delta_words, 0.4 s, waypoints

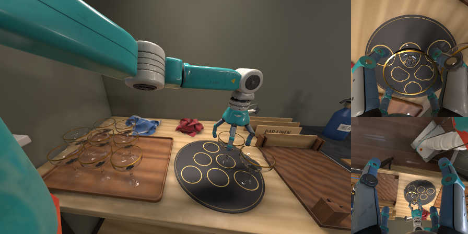R 282 -57 -20, 0 100 0, -74 0 67, 126, tips 0 -73 123, 72 0 123, 0 72 123, -72 0 123. L 209 263 368, 0 100 1, 89 0 -45, 98, tips 0 56 123, 56 0 123, 0 -55 123, -55 0 123. Head 42 25. Camera 381, 0 42 91, 100 0 0

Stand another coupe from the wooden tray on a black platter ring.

Rr500500500 L up 8 away 1 tipaway 0 open 1t500500500i501500500m500499500r499500500
